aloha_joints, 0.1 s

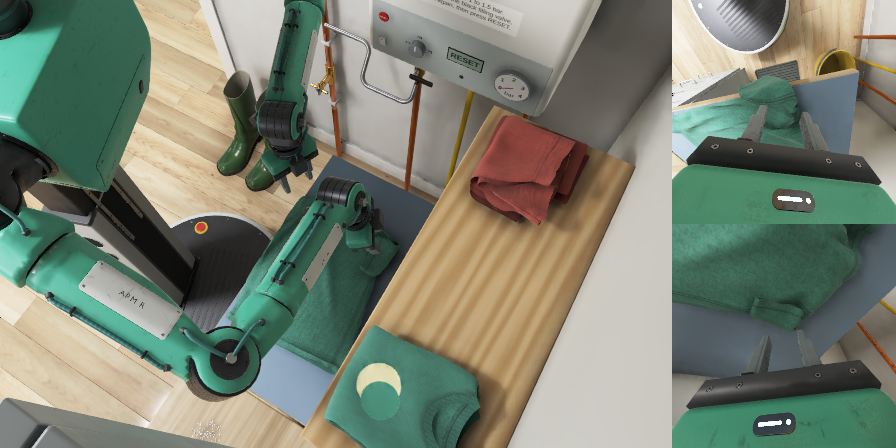R joints 65 20 -95 92 48 -71 68, 587 -14 998, 29 5 -95, -21 98 -1, 39. L joints 57 37 -95 122 51 -78 46, 392 92 1005, 6 -9 -99, 68 73 -2, 49. Torso joints 888. Base. Camera 671 -475 2142, -14 38 -91, 98 21 -6
[1.000, 0.645, -1.666, 2.129, 0.882, -1.369, 0.808, 0.44, 1.130, 0.353, -1.656, 1.610, 0.843, -1.246, 1.192, 0.36, 0.888, 0.000, 0.000, 0.000]

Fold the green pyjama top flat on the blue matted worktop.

[0.981, 0.635, -1.655, 2.091, 0.894, -1.375, 0.858, 0.45, 1.115, 0.315, -1.662, 1.579, 0.805, -1.277, 1.338, 0.34, 0.888, 0.000, 0.000, 0.000]
